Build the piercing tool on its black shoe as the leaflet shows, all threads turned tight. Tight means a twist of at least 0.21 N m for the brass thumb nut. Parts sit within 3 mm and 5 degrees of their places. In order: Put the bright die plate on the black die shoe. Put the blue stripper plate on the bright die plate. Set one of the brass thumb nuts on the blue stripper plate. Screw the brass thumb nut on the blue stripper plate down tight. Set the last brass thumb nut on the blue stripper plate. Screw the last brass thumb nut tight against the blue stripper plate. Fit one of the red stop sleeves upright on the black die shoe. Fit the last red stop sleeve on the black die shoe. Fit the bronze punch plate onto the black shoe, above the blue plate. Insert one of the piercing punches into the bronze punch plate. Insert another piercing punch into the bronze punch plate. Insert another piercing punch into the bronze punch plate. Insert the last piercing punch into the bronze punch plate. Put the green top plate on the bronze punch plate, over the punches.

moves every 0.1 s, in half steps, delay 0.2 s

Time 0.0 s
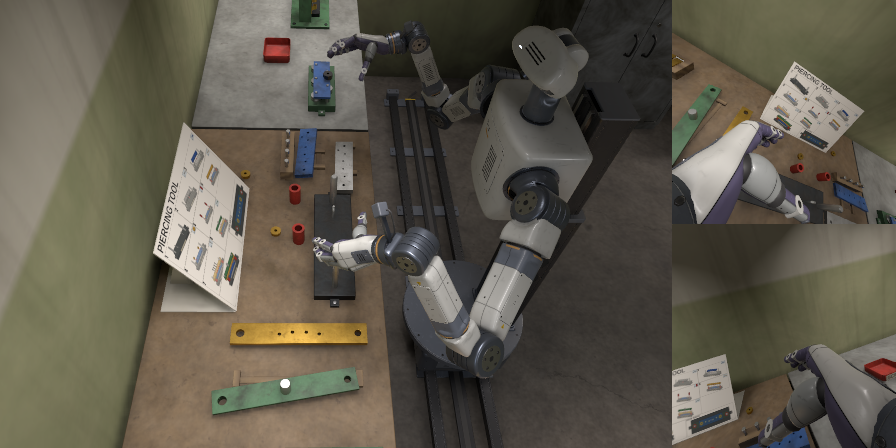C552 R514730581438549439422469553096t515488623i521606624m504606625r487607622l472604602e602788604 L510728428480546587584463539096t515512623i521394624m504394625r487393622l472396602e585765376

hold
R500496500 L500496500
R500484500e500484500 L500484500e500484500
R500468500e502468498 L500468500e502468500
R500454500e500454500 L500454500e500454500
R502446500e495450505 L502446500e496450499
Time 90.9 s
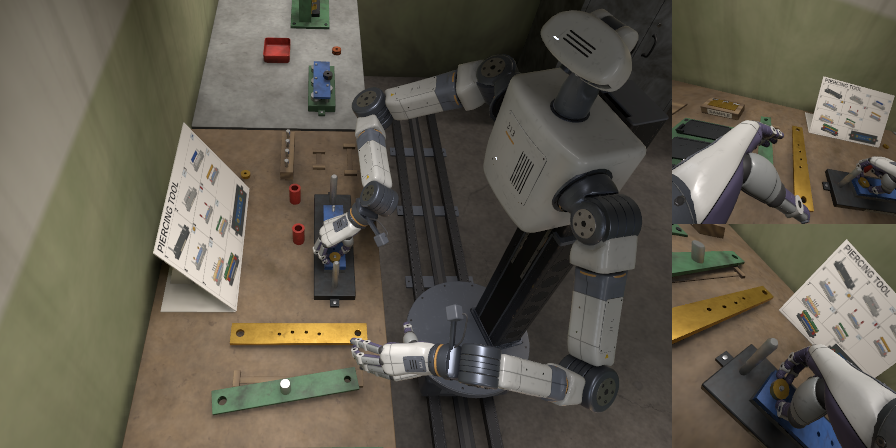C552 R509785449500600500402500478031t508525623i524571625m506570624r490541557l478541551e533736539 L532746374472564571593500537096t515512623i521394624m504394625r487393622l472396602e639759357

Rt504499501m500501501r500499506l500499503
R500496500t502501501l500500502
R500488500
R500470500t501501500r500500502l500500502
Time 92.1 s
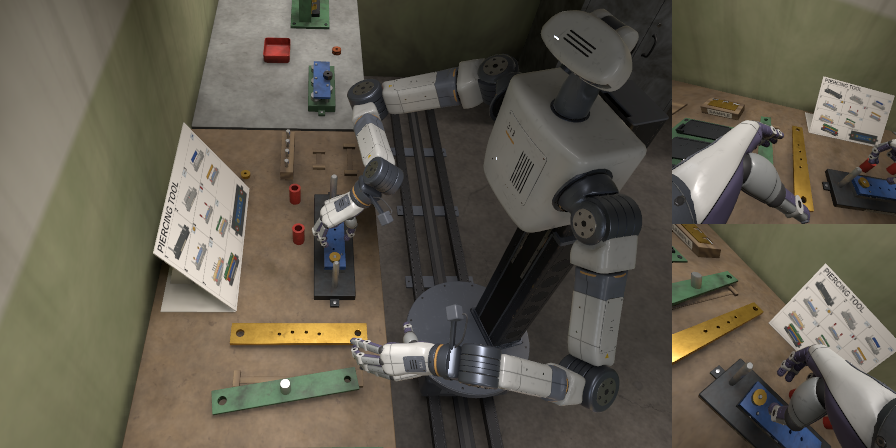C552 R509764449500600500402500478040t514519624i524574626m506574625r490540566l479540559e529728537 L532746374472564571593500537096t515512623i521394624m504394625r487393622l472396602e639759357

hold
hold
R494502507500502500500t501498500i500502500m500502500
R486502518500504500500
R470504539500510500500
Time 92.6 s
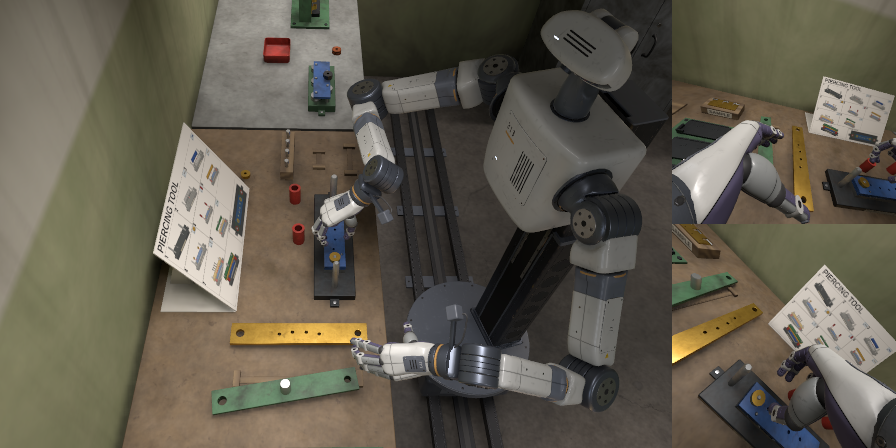C552 R509764449500600500402500478040t514519624i524574626m506574625r490540566l478539560e528728537 L532746374472564571593500537096t515512623i521394624m504394625r487393622l472396602e639759357

R453504558500514500500t500499500
R440506573500518500500
R434506582500520500500e514484562
R431506586500520500500e514480560
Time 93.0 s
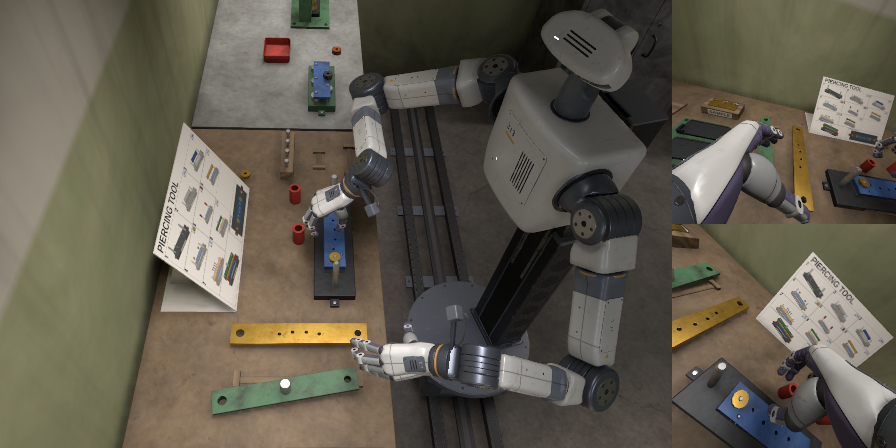C552 R501765458500600501401500486044t515518624i524576626m506576625r490540566l478539560e530727543 L532746374472564572593500537096t515512623i521394624m504394625r487393622l472396602e639759357

R429506585500520500500e515480554
R429506585500522500500
R429506587500522502500
R431508588500520502500
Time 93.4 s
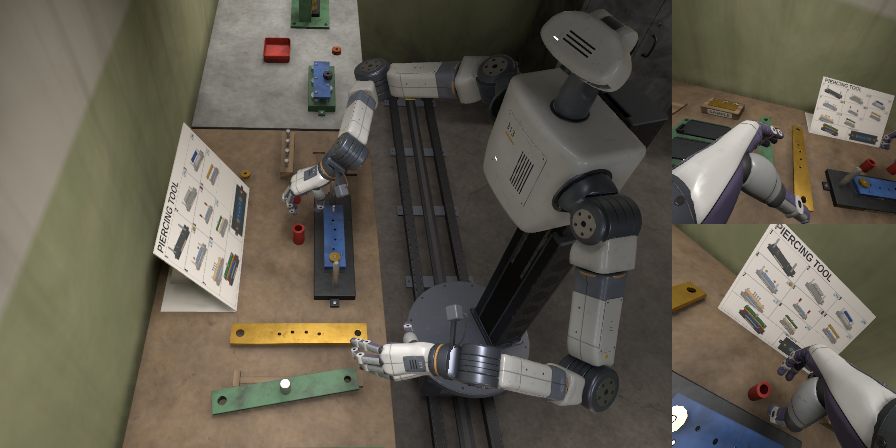C552 R487766476501600500400501501044t515517624i524576626m506576625r490540566l478539560e533724555 L532746374472564571593500537096t515512623i521394624m504394625r487393622l472396602e639759357

R431508586500520500500
R432508584502522500500
R431506586502522500500e508488520
R429506585500520502500e505488515
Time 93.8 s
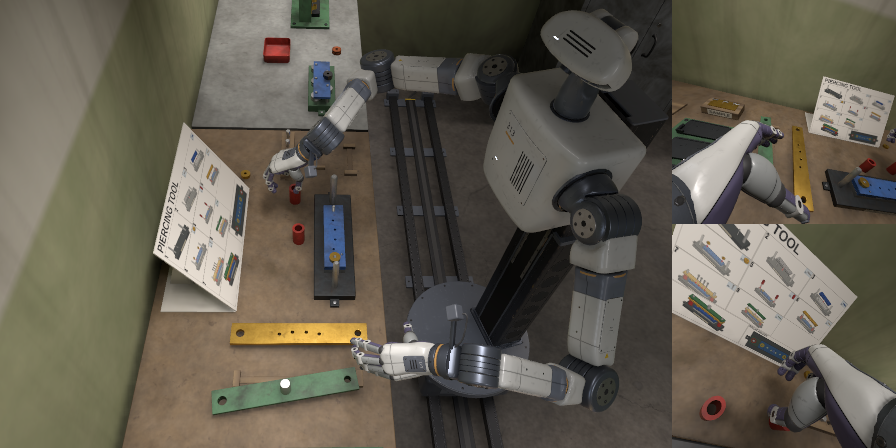C552 R472768494501600500401501516044t515517624i524576626m506576625r490540566l478539560e537722563 L532746375472564571593500537096t515512623i521394624m504394625r487393622l472396602e639759357

R429506585500520502500e503486513
R431506586500522502500
R431508586500522500500
R434514580500520500500
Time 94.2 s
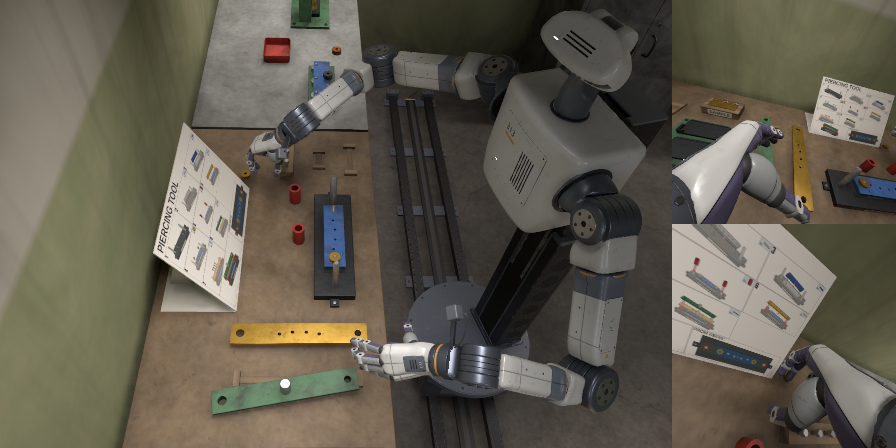C552 R458769512500600500405500531044t515517624i524576626m506576625r490540566l478539560e538720567 L532746374472564571593500537096t515512623i521394624m504394625r487393622l472396602e639759357

R440526573502518502500
R451548559502514502500
R464568544502510500500
R478576526500506500500
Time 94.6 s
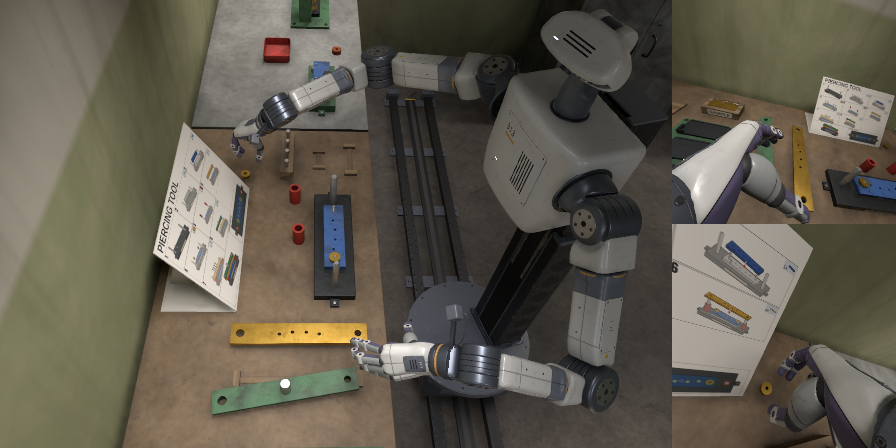C552 R444773529500600500410500544044t515517624i524576626m506576625r490540566l478539560e537720565 L532746374472564571593500537096t515512623i521394624m504394625r487393622l472396602e639759357

R487574516500504502500
R493552507
R497528504
R500510500
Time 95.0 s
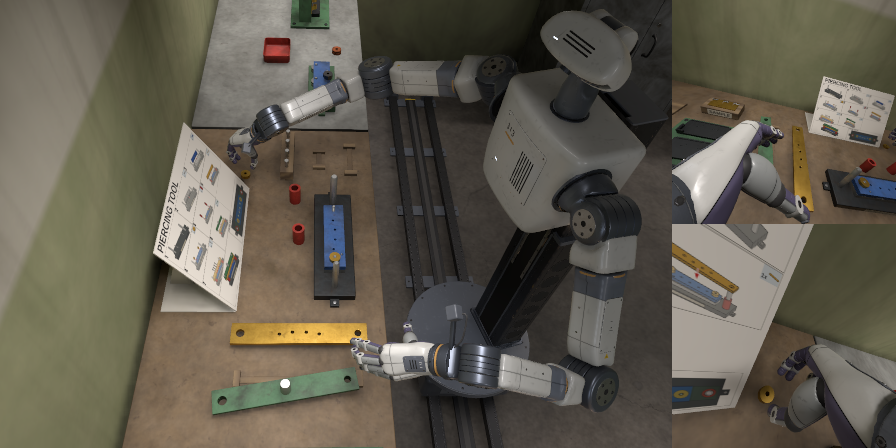C552 R440788534500600500412500548044t515517624i524576626m506576625r490540566l478539560e536725560 L532746374472564571593500537096t515512623i521394624m504394625r487393622l472396602e639759357

hold
hold
hold
R500504498
R500510498
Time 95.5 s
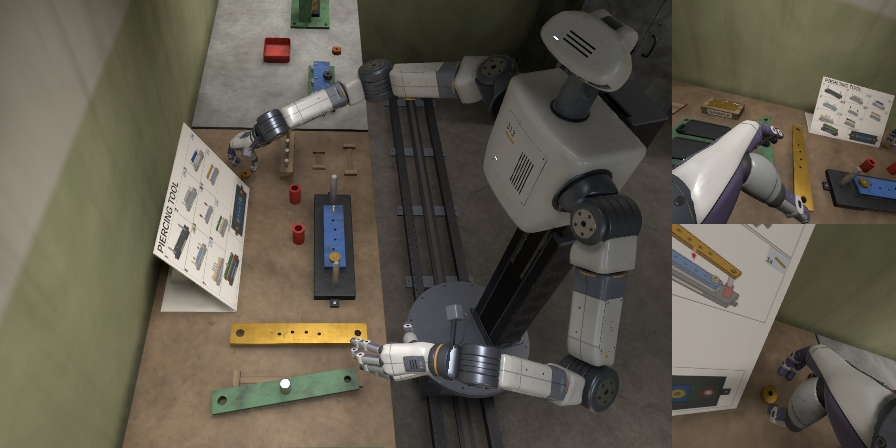C552 R440790535500600500412500548044t515517624i524576626m506576625r490540566l478539560e536726559 L532746374472564571593500537096t515512623i521394624m504394625r487393622l472396602e639759357

R502522498500502498500e497500493
R502530498
R500532498
R500528498
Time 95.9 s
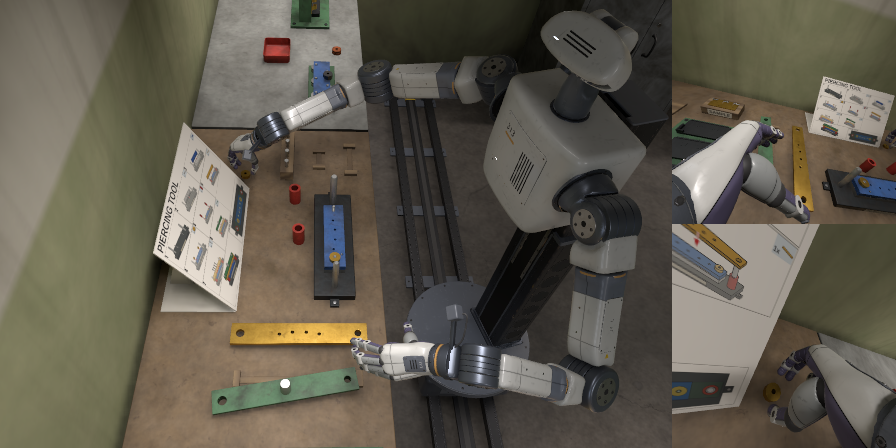C552 R440793534501600500412500548044t515517624i524576626m506576625r490540566l478539560e536727558 L532746374472564571593500537096t515512623i521394624m504394625r487393622l472396602e639759357

R500518500
R500510500
hold
hold
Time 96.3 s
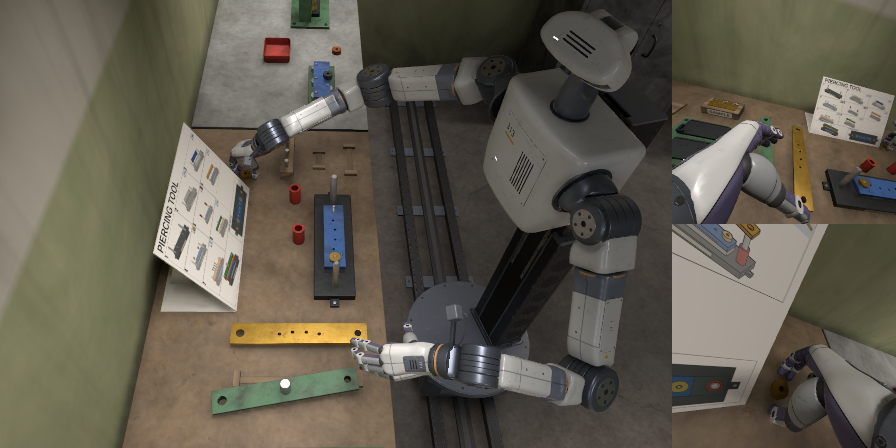C552 R440798534501600500413501548044t515517624i524576626m506576625r490540566l478539560e535729556 L532746374472564571593500537096t515512623i521394624m504394625r487393622l472396602e639759357

hold
Rt500512500i500487500m500488500
hold
Rt500511500i500491500m500488500
Rt500503500
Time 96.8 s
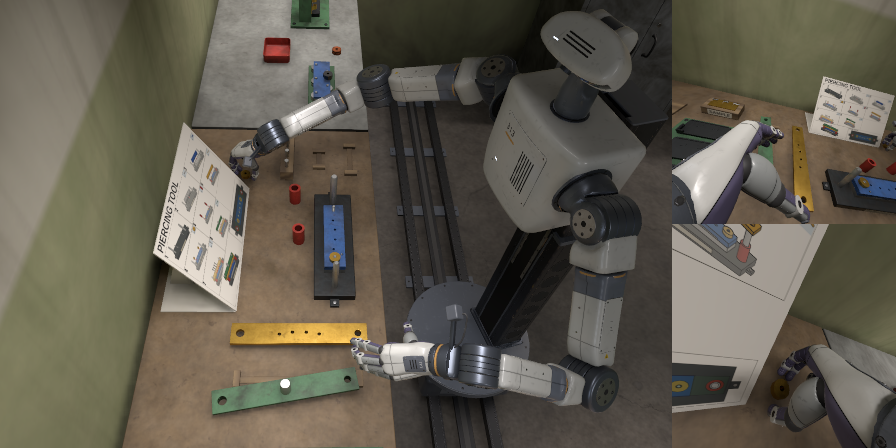C552 R440799534501600500413501548040t515519624i524574626m506574625r490540566l478539560e535729556 L532746374472564571593500537096t515512623i521394624m504394625r487393622l472396602e639759357

Rt501514496i498491497m500494497r500500498l501500499
Rt503530488i497483494m500487493r500500497l501500497
R500498500
R500494500i498483494m499486494r500500497l501500497
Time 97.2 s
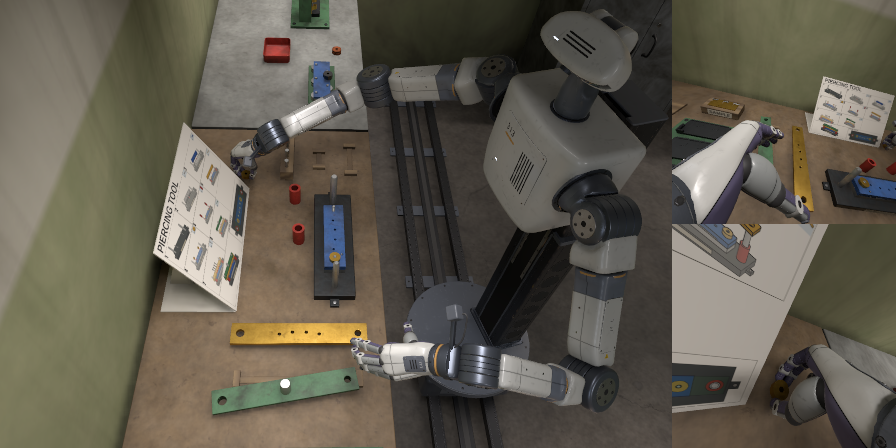C552 R440799534501600500413501548022t515527624i524565626m506565625r490540565l479539559e535729556 L532746374472564571593500537096t515512623i521394624m504394625r487393622l472396602e639759357

R500484500t502527490r500500497l501501497
R500474500i497484495
R500470500t502525491m500487495r500500497l500500498
R500476500t503524492i497486496m501489496l500500498
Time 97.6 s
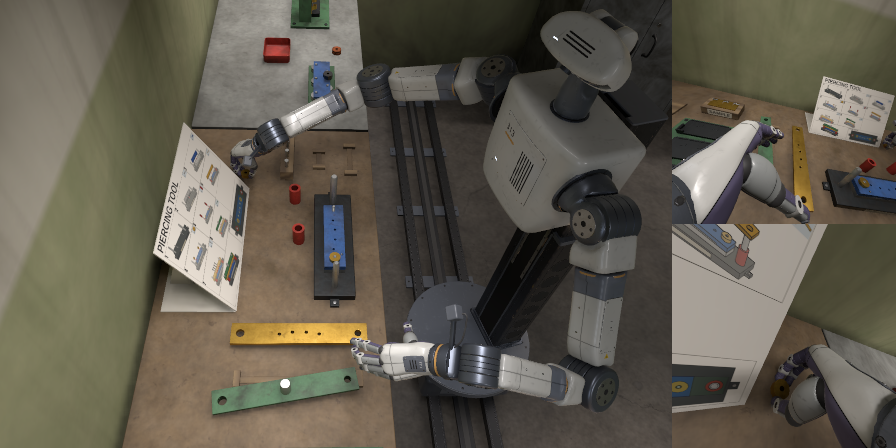C552 R440797534501600500413500549021t515529624i525564625m505564625r490540562l479539555e535728557 L532746374472564571593500537096t515512623i521394624m504394625r487393622l472396602e639759357

R500486500t503523492r500501497l500500498
Rt502521493i498487496m500489496l500501498
Rt502519494m499490496r500501498
Rt502518494i498488496m499491496r500501498l500501499
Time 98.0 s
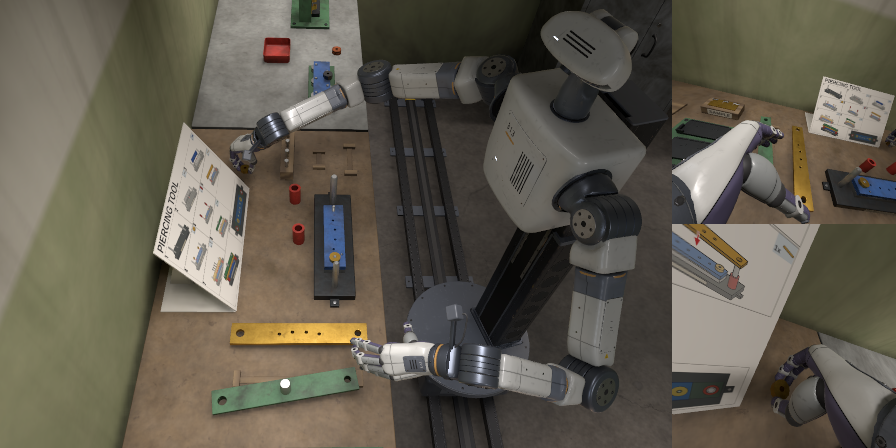C552 R440792534501600500413500548021t515528624i525564626m506565625r490540559l479540553e535727558 L532746374472564571593500537096t515512623i521394624m504394625r487393622l472396602e639759357

Rt502517495i498489497m500491497l500501499
R500494498500498500500t502516496i498490497m500492497r499501499
R503484496500496500500t502518495i498489497m500491497r499501499
R509466496500488500500r499502499l500501500
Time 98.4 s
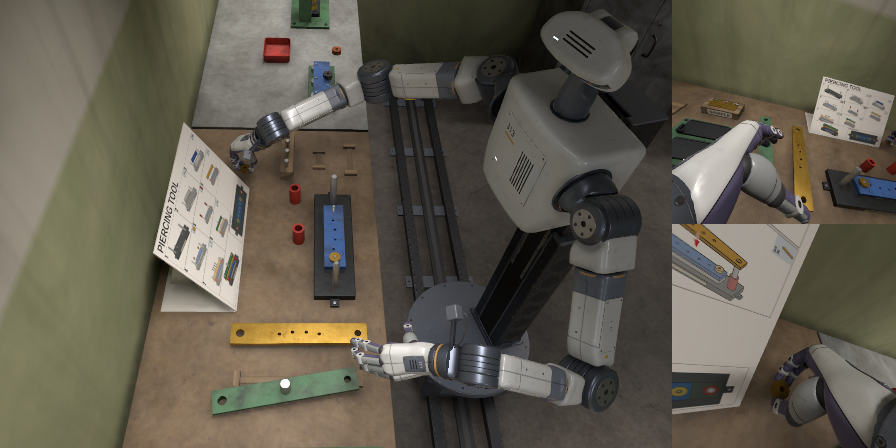C552 R440792534501600500413501548021t515528624i525564626m506564625r490541557l478541551e535727558 L532746374472564571593500537096t515512623i521394624m504394625r487393622l472396602e639759357

R516448491500480500500m500492497
R523444486500472500500t502518495
R528452481500468500500
R530470482500464500500
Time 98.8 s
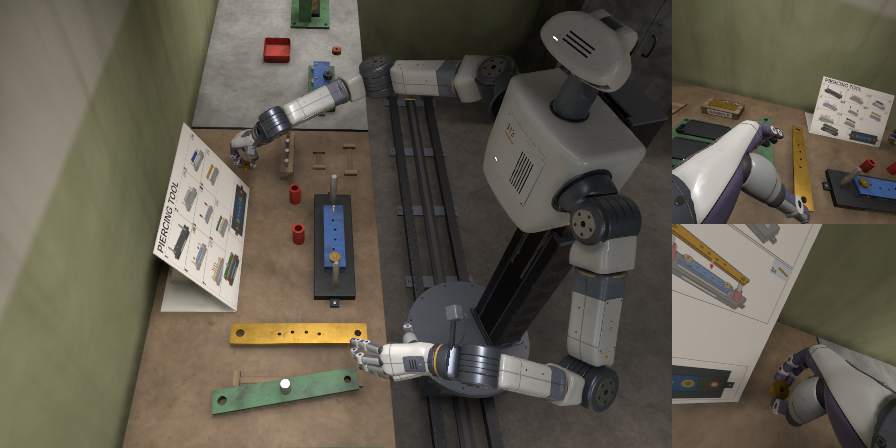C552 R442784533500600500408500539021t515528624i525563626m506564625r489543556l478542551e538723565 L532746374472564572593500537096t515512623i521394624m504394625r487393622l472396602e639759357

R531484480500462500500t502517495i498491497m500493497
R533490480498460500500t502516495e519482535
R533490480498460500500
R532490482500460500500t503518495i498490497
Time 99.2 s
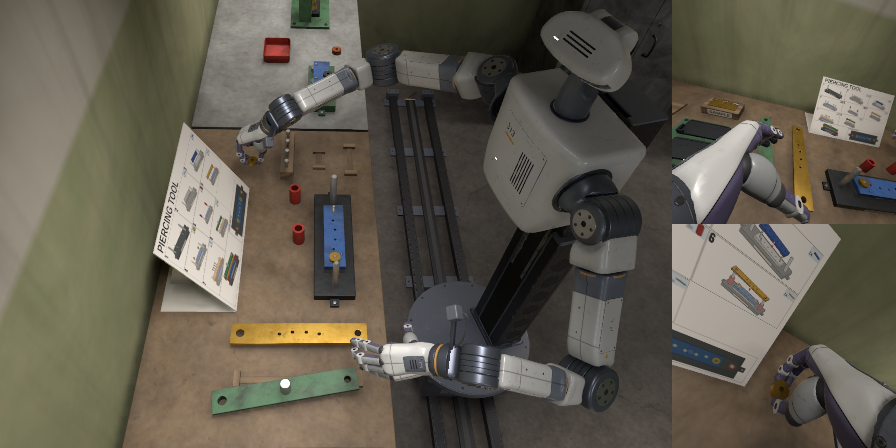C552 R448779529500600501402500517022t515527624i525563626m506564625r489543556l478542551e541721571 L532746374472564572593500537096t515512623i521394624m504394625r487393622l472396602e639759357

R533492480500462500500t503520494i497489497m500491497
R531492480498462500500t503522493i497488496m500491496
R531492480498460498500
R533492480500460500500
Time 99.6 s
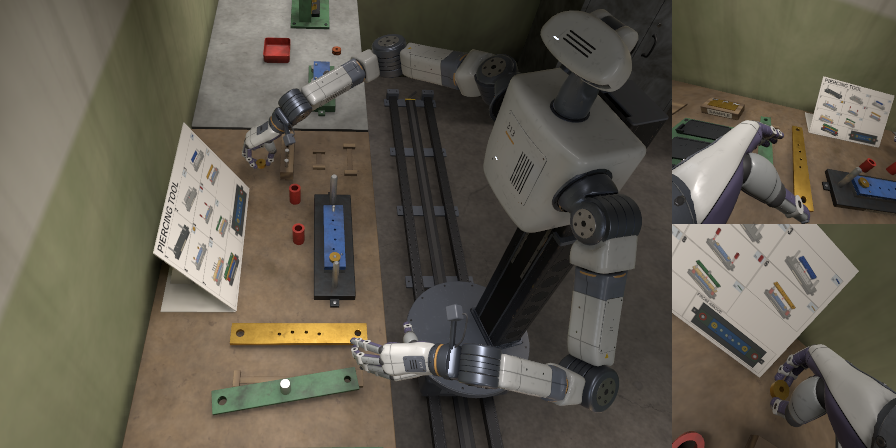C552 R455777525500600501401500489022t515527624i524564626m506564625r489543556l478542551e545718577 L532746374472564572593500537096t515512623i521394624m504394625r487393622l472396602e639759357

R533492480500462500500
R533492480500462500500t502523493
R531490480500460500500
R533490480500460500500
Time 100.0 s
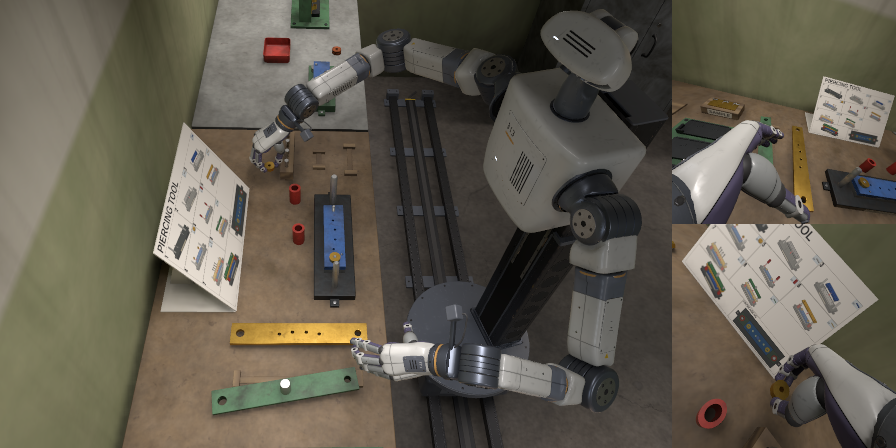C552 R461775521500600501408500461021t515527624i524564626m506564625r489543556l478542551e548716581 L532746374472564572593500537096t515512623i521394624m504394625r487393622l472396602e639759357

R532492482498462498500t502521493
R533492480498462498500
R531490480500460500500
R531490480500460500500
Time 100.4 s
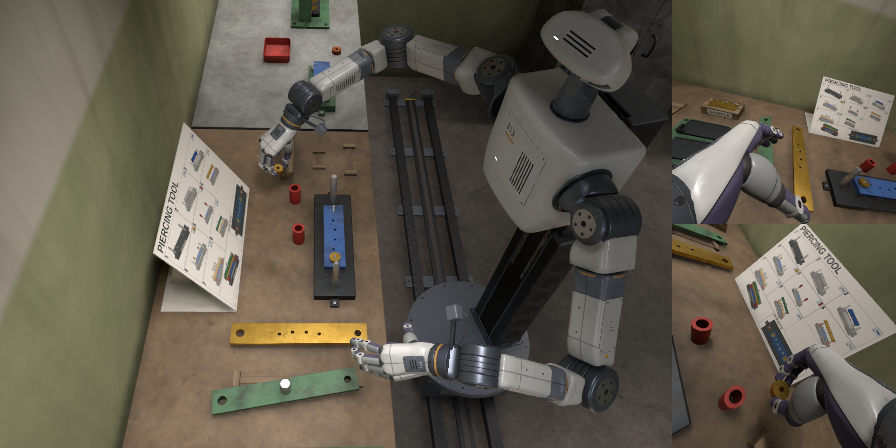C552 R469773516500600500424500435021t515527624i524564626m506564625r489543556l478542551e551715583 L532746374472564572593500537096t515512623i521394624m504394625r487393622l472396602e639759357

R531492480500460500500
R533492480500462500500
R533490480500462500500
R532490482500460498500e495496497
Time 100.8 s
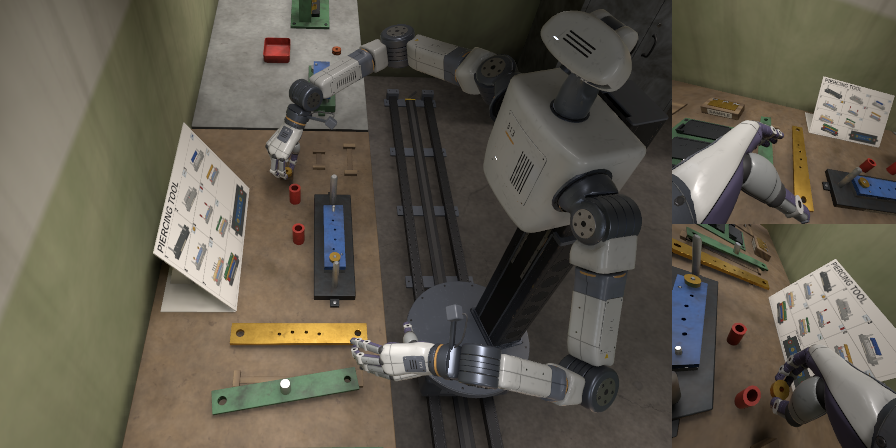C552 R475772512499600500443500418021t515527624i524564626m506564625r489543556l478542551e551715583 L532746374472564571593500537096t515512623i521394624m504394625r487393622l472396602e639759357

R531492480500460498500
R531492480500462500500
R533492480500460500500
R533490480500460500500
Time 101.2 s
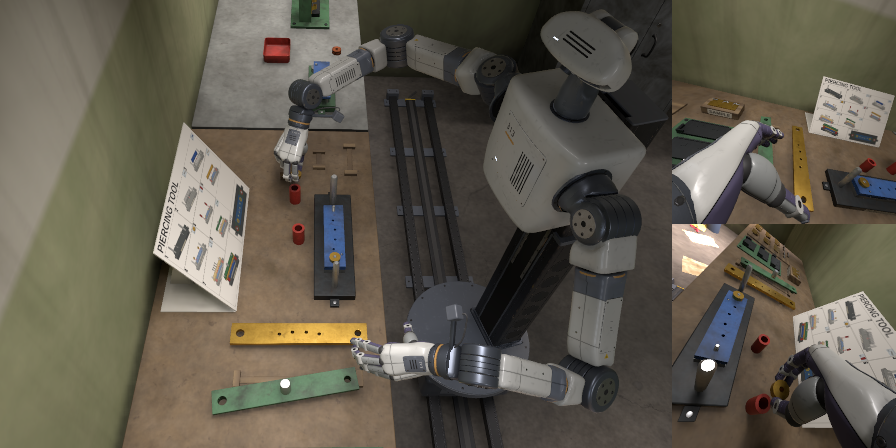C552 R482770508499600501472500404021t515527624i524564626m506564625r489543556l478542551e549715582 L532746374472564571593500537096t515512623i521394624m504394625r487393622l472396602e639759357

R531490480498462500500
R531490480498462498500
R533492480500460498500
R531492480500460500500
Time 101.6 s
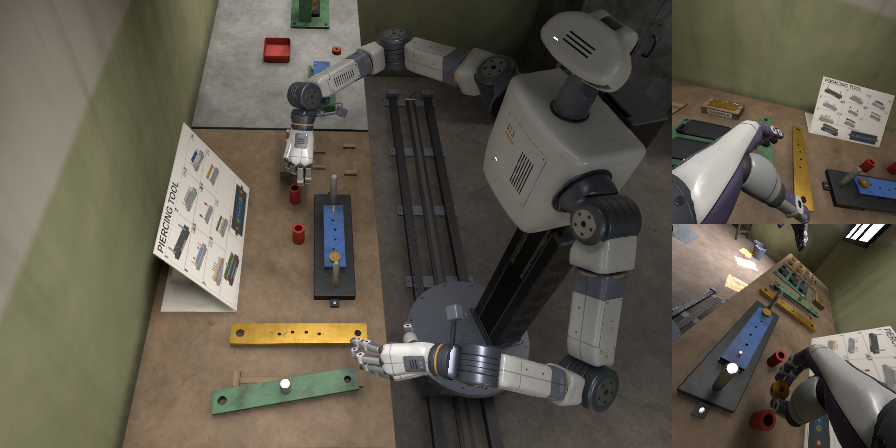C552 R488768504499600500496500400021t515527624i524564626m506564625r489543556l478542551e548715581 L532746374472564571593500537096t515512623i521394624m504394625r487393622l472396602e639759357

R531492480500462500500
R533492480500462500500
R533492480500460498500t501520494i498489496m500492497e482498480
R533498480500460498500
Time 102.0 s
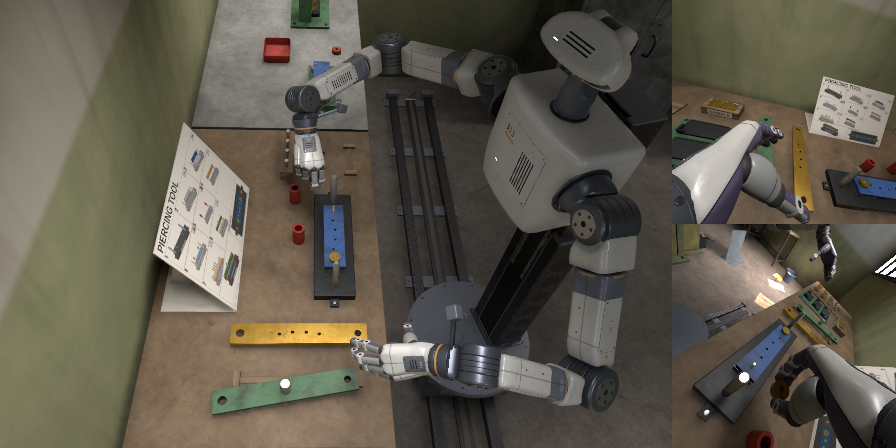C552 R495766500499600500525500403021t515527624i524564626m506564625r489543556l478542551e545717577 L532746374472564571593500537096t515512623i521394624m504394625r487393622l472396602e639759357

R531506480500462500500
R533522480500462500500t502521493i498488496
R533540480500462500500
R528550483500466498500t502523492m499490496
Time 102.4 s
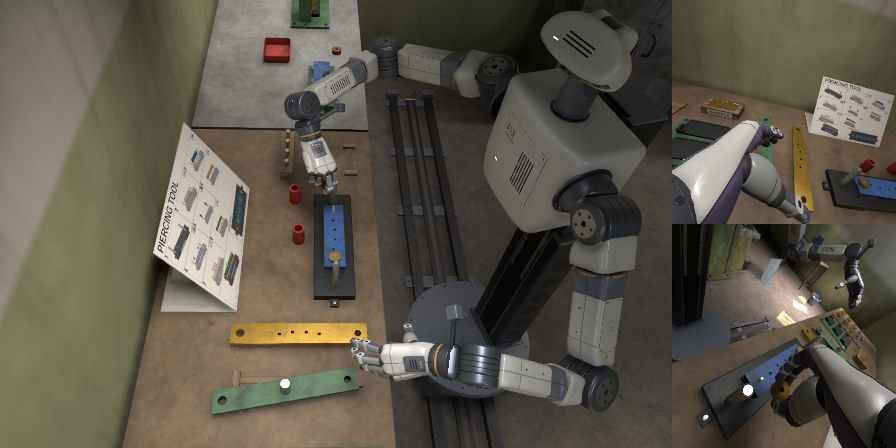C552 R501766496499600499551500414022t515528624i524564625m506564625r489543556l478542551e542717573 L532746374472564571593500537096t515512623i521394624m504394625r487393622l472396602e639759357

R521548488500474498500
R512538492500484500500
R507526495
R502512498500498500500i498486496
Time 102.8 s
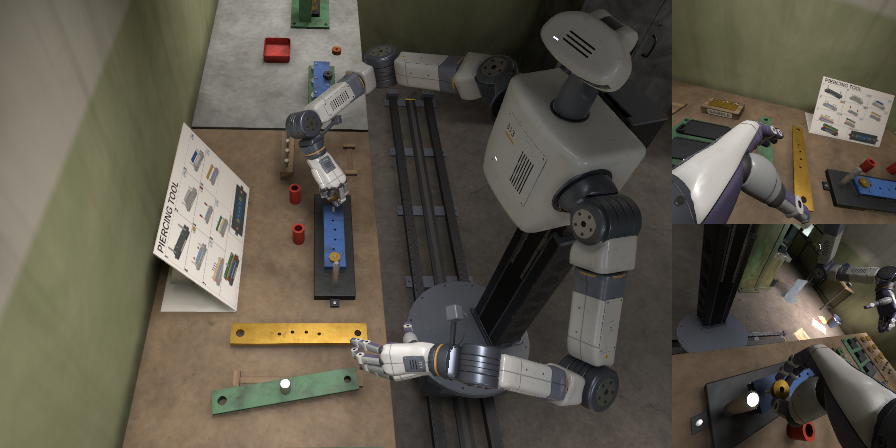C552 R507775492500600499570500429021t515528624i524564626m505564625r489543556l478542551e540722568 L532746374472564571593500537096t515512623i521394624m504394625r487393622l472396602e639759357

R500504500
hold
R500500500
Rt502521493i498487495
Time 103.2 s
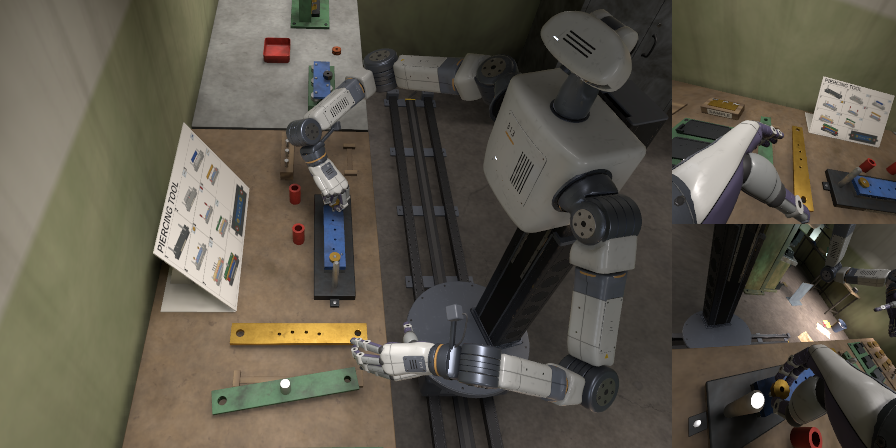C552 R508779492500600500573500431021t515528624i524564626m505564625r489543556l478542551e539724567 L532746374472564571593500537096t515512623i521394624m504394625r487393622l472396602e639759357

Rt502520494i498488496m501491497
R500502500
R500506500
R500508498
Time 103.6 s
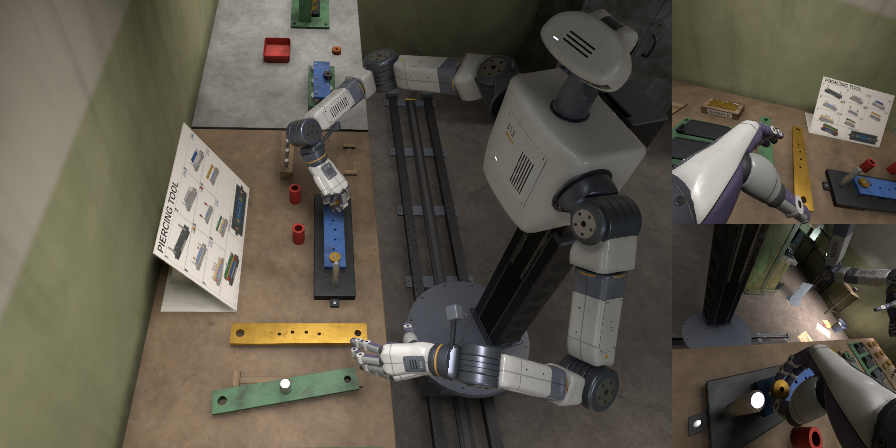C552 R508779492500600499572500431021t515528624i524564626m506564625r489543556l478542551e540724567 L532746374472564571593500537096t515512623i521394624m504394625r487393622l472396602e639759357

R500508498
R500506500t502519495i498489497
R500504500m499492497
Rt502520494
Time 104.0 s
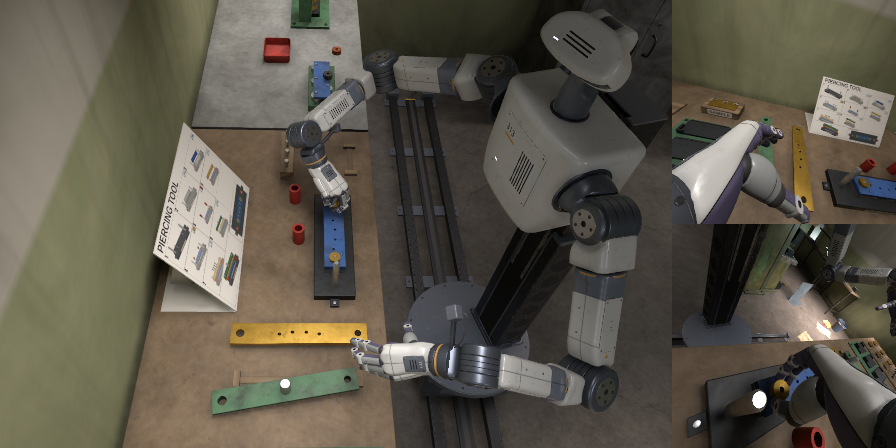C552 R508780491500600500572500431022t515528624i524564626m506564625r489543556l478542551e540724566 L532746374472564571593500537096t515512623i521394624m504394625r487393622l472396602e639759357

Rt502519495i498490497
Rt502517495
Rm500493497
R500500500t502516495
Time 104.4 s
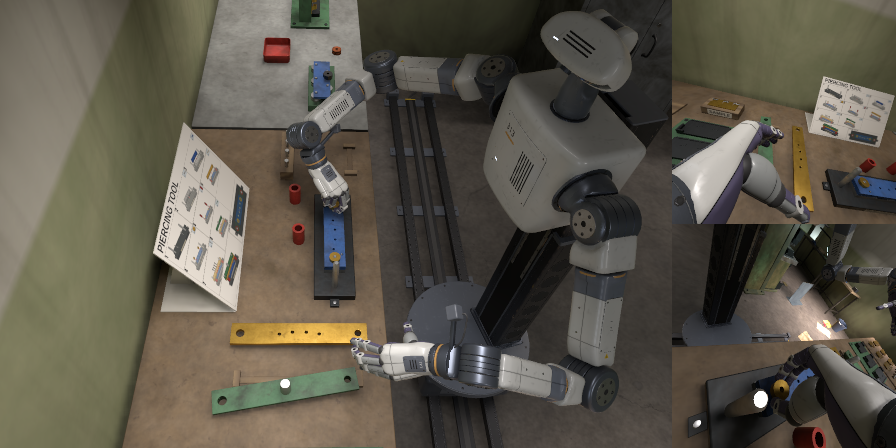C552 R508781491500600500572500431022t515528624i524564626m505564625r489543556l478542551e540725566 L532746374472564571593500537096t515512623i521394624m504394625r487393622l472396602e639759357

R500504500
R500508502
R500510500t502519494m500492497
R500510500t503521494i498488496
